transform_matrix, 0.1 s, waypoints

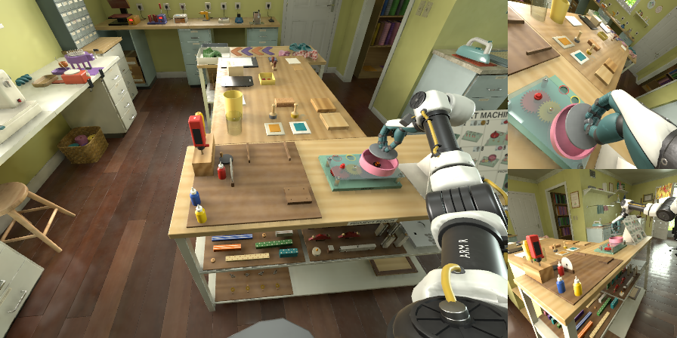R 458 -704 146, 0 1 -100, 99 -16 0, 4, tips 16 38 124, 24 59 125, 7 55 125, -10 43 56, -22 42 51. Base. Head -23 42. Camera 75 -40 617, 67 -28 -69, -39 -92 0
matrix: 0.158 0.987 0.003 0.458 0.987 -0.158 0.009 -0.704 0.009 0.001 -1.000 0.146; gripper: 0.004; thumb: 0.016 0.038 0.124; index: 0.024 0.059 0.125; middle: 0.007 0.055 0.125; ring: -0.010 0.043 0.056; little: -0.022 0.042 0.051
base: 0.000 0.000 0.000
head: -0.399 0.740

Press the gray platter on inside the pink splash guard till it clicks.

matrix: 0.159 0.987 -0.004 0.458 0.987 -0.159 0.002 -0.706 0.002 -0.004 -1.000 0.132; gripper: 0.000; thumb: 0.018 0.053 0.119; index: 0.022 0.050 0.121; middle: 0.006 0.050 0.123; little: -0.021 0.042 0.051
base: -0.001 0.001 -0.001
head: -0.395 0.735
